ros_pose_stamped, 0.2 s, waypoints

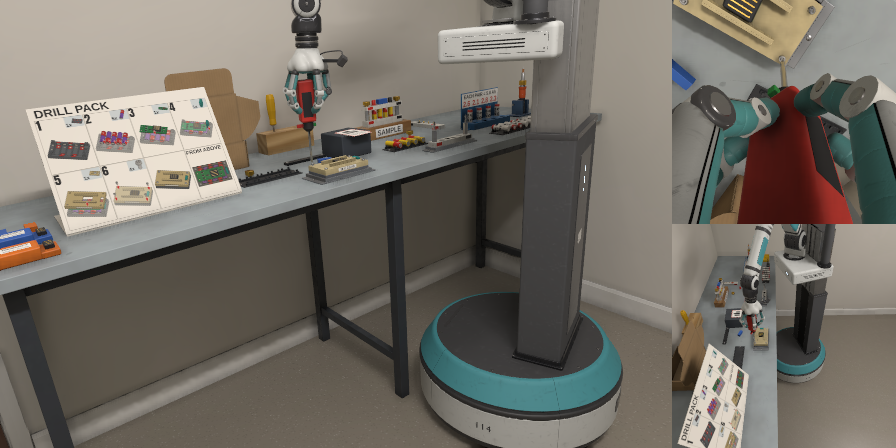R 466 362 1012, 5 4 -100, 68 73 6, 46, tips 0 -19 146, 25 -10 146, 22 30 146, -23 30 146, -26 -10 145. Base. Camera -376 1472 1183, 54 -77 -34, -83 -55 -8
pose: {position: {x: 0.4663, y: 0.3618, z: 1.0121}, orientation: {x: 0.369, y: 0.929, z: 0.029, w: 0.014}}
gripper: {position: 0.0462}
thumb: {thumb_x: 0.0000, thumb_y: -0.0189, thumb_z: 0.1461}
index: {index_x: 0.0249, index_y: -0.0097, index_z: 0.1456}
middle: {middle_x: 0.0221, middle_y: 0.0297, middle_z: 0.1461}
ring: {ring_x: -0.0228, ring_y: 0.0296, ring_z: 0.1457}
little: {little_x: -0.0260, little_y: -0.0100, little_z: 0.1453}
base: {forward: 0.0000, left: 0.0000, turn_left: 0.000}

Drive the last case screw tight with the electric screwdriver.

pose: {position: {x: 0.4647, y: 0.3607, z: 1.0061}, orientation: {x: 0.364, y: 0.931, z: 0.026, w: 0.016}}
gripper: {position: 0.0319}
thumb: {thumb_x: -0.0020, thumb_y: 0.0092, thumb_z: 0.1270}
index: {index_x: -0.0140, index_y: -0.0065, index_z: 0.1186}
middle: {middle_x: -0.0042, middle_y: 0.0030, middle_z: 0.1260}
ring: {ring_x: 0.0044, ring_y: 0.0021, ring_z: 0.1239}
little: {little_x: 0.0140, little_y: -0.0029, little_z: 0.1163}
